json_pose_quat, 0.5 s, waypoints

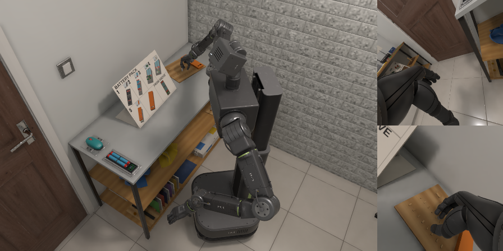R 185 -713 833, 1 0 -100, 78 -62 0, 20, tips 12 23 105, 20 56 105, 5 55 105, -8 34 56, -18 33 50. L 330 330 732, 0 0 -100, -100 0 0, 81, tips 13 10 103, 18 -89 104, 3 -89 105, -11 -90 102, -24 -88 86. Base. Camera 349 996 2116, -7 -67 -74, -99 12 -1
{"right": {"position": [0.185, -0.713, 0.833], "rotation": [0.000, -0.900, -0.435, -0.004], "gripper": 0.020, "thumb": [0.012, 0.023, 0.105], "index": [0.020, 0.056, 0.105], "middle": [0.005, 0.055, 0.105], "ring": [-0.008, 0.034, 0.056], "little": [-0.018, 0.033, 0.050]}, "left": {"position": [0.330, 0.330, 0.732], "rotation": [0.000, -0.707, 0.707, 0.000], "gripper": 0.081, "thumb": [0.013, 0.010, 0.103], "index": [0.018, -0.089, 0.104], "middle": [0.003, -0.089, 0.105], "ring": [-0.011, -0.090, 0.102], "little": [-0.024, -0.088, 0.086]}, "base": [0.000, 0.000, 0.000]}

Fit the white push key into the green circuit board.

{"right": {"position": [0.204, -0.772, 0.812], "rotation": [-0.001, -0.907, -0.422, -0.001], "little": [-0.018, 0.033, 0.049]}, "left": {"position": [0.331, 0.330, 0.732], "rotation": [-0.001, -0.707, 0.707, 0.001]}}
